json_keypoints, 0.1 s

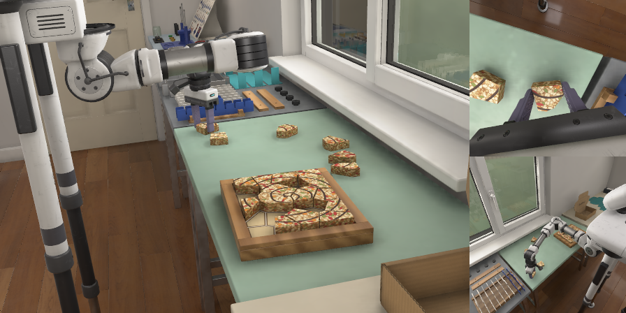R 526 334 21, 0 0 -100, -49 87 -1, 55. Base. Camera 320 -1262 542, 17 92 -37, 98 -21 -7
{"arm": {"points": [525.3, 334.7, 141.1, 544.2, 301.3, 21.3, 507.3, 367.0, 20.9]}, "base": [0.0, 0.0, 0.000]}

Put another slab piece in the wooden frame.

{"arm": {"points": [525.2, 334.7, 141.2, 543.8, 302.0, 21.5, 507.6, 366.4, 21.0]}}
